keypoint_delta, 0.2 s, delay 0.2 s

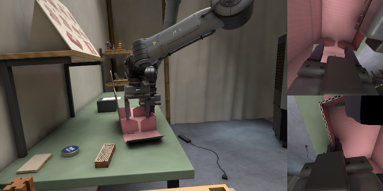R 18 249 765, -1 100 0, -98 -1 -19, 7. L -35 193 658, -4 100 -1, 98 4 20, 69. Base. Camera 268, -1 17 99, 100 6 0

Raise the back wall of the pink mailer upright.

R501506500519499504484499498 L505514499501498500510502501 B500500500
